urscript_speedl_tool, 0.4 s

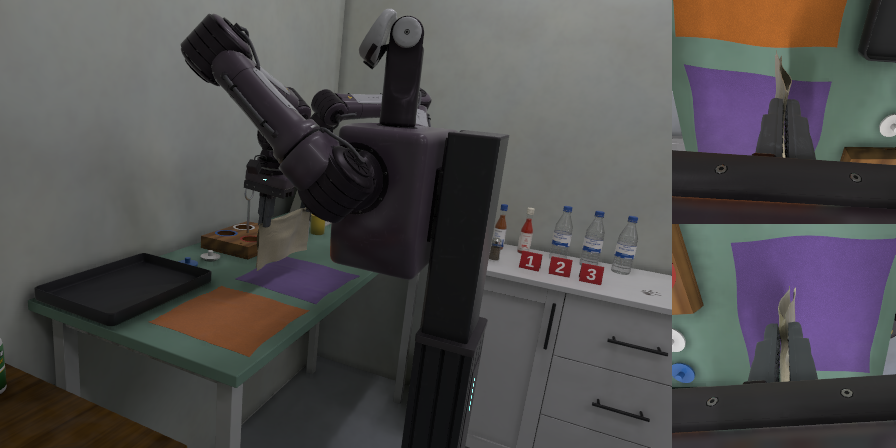R -56 303 1348, -7 100 4, 90 8 -43, 7. L -146 304 1156, -8 100 4, -90 -8 43, 2. Base. Camera 489, 2 25 97, 100 -8 0

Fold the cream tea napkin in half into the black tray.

speedl(in_tool([0.009, 0.000, 0.002, 0.00, 0.00, 0.00]), a=5) # right
rq_move(241) # right
speedl(in_tool([-0.009, 0.000, 0.000, 0.00, 0.00, 0.00]), a=5) # left
rq_move(255) # left
set_base([0.000, 0.002, -0.002])
